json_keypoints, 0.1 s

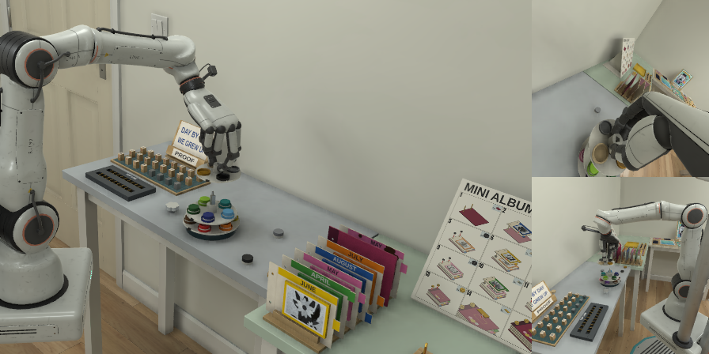R 511 203 985, 2 0 -100, 66 -75 1, 17, tips 22 45 177, 34 82 178, 9 83 178, -14 61 80, -31 59 72. Base. Camera 333 -1245 1595, 19 90 -40, 98 -17 8
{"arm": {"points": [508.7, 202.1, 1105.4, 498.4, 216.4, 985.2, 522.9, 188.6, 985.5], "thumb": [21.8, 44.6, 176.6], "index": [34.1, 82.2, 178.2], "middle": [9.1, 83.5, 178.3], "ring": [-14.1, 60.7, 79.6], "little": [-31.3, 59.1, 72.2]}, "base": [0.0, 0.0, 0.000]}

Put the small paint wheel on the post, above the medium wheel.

{"arm": {"points": [501.8, 193.2, 1104.6, 496.5, 202.1, 984.5, 508.3, 183.1, 984.7], "thumb": [22.6, 59.4, 172.6], "index": [32.7, 76.0, 176.1], "middle": [8.5, 76.2, 175.2], "ring": [-14.2, 60.8, 79.3], "little": [-30.8, 59.1, 72.0]}}
